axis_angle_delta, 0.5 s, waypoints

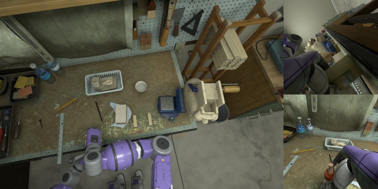R 392 73 162, 12 42 -90, 97 -26 1, 24, tips 15 20 125, 15 74 125, 7 43 74, -10 40 66. L 387 67 80, 99 -14 -3, 14 99 0, 29, tips 15 -22 124, 21 -66 125, 5 -65 125, -12 -65 121. Camera 273 -194 983, 34 -5 -94, -17 -98 -1

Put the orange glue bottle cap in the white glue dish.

right position: 0.0 0.0 0.0; rotation: -0.89 0.30 0.35 0.4; gripper: 1.5; thumb: 0.0 0.7 0.0; index: 0.0 -0.7 0.0; middle: 0.0 0.0 0.0; ring: 0.0 0.0 -0.1
left position: 0.0 0.0 0.0; rotation: -0.75 0.38 -0.53 0.3; gripper: 1.4; thumb: 0.6 -5.3 -2.8; index: -0.1 3.2 -1.6; middle: 0.0 1.5 -0.6; ring: 0.1 0.6 -0.2
